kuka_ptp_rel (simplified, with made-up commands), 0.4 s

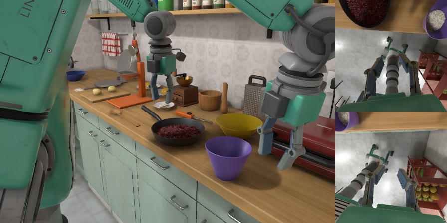R joints 160 -12 -11 107 27 -60 -27, 453 -263 232, -3 15 -99, 10 -98 -15, 34. L joints 165 7 32 118 -21 -54 77, 374 150 234, 2 5 -100, 57 -82 -3, 40. Torso joints 293. Base. Camera 140 -589 469, 30 89 -34, 94 -33 -2

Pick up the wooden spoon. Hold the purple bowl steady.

R: PTP_REL {A1 -5.50, A2 1.41, A3 7.21, A4 -7.31, A5 0.67, A6 0.27, A7 5.01}
L: PTP_REL {A1 4.22, A2 3.19, A3 -13.71, A4 7.68, A5 -2.90, A6 5.50, A7 5.19}
